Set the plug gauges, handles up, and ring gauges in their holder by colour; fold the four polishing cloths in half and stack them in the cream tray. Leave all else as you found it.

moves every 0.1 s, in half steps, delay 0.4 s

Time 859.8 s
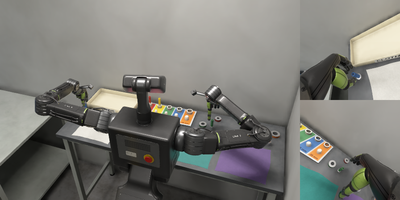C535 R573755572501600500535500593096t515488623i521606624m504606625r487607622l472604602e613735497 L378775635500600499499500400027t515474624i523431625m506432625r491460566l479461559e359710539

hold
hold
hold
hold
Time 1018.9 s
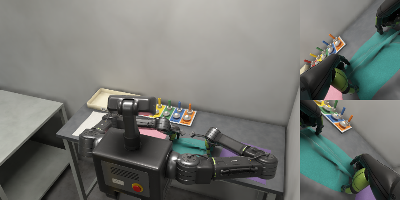C535 R566792537500600500523500597049t515503624i515591625m506543574r490540566l478539560e604731451 L520792555500600501452501412049t515497624i515409625m507457574r490460566l479461559e434753553

hold
L498498500
hold
hold
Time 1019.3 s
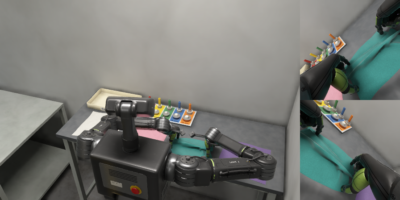C535 R566792537500600500523500597049t515503624i515591625m506543574r490540566l478539560e602731450 L519793555500600501452501413049t515497624i515409625m507457574r490460566l479461559e433752550

hold
hold
R498498500
hold
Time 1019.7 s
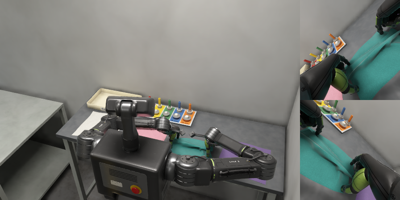C535 R566792537500600500523500597049t515503624i515591625m506543574r490540566l478539560e602731450 L520793555500600501452501412049t515497624i515409625m507457574r490460566l479461559e433752550

hold
R496496499502500498500 L498496498502500498500
R496492499506500499500 L499494494505500497500
R496490499509500497500 L499490492509500495500
R494490499513500496500 L500488490511500494500
R492488501515498496500 L502488488513500492500
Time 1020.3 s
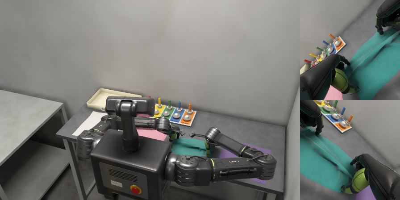C535 R566792538500600501523499597049t515503624i515591625m506543574r490540566l478539560e602732450 L520792555500600501452501412049t515497624i515409625m507457574r490460566l479461559e433752550

R490488500517498497500 L502490488516500490500
R489490502519500495500 L500492486516500488500
R489494504521500495500 L499494484518498489500
R489496504519500495500 L498496486516498490500
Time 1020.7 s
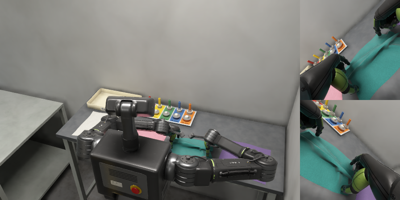C535 R565790538502600509522490597049t515503624i515591625m506543574r490540566l478539560e603732448 L520791554505599509452510413049t515497624i515409625m507457574r490460566l479461559e433753550

R489498502515500496500 L500500488513500494500
R491498503511500498500 L499500492509500495500
R493498503508500499500 L499498494507500497500
hold
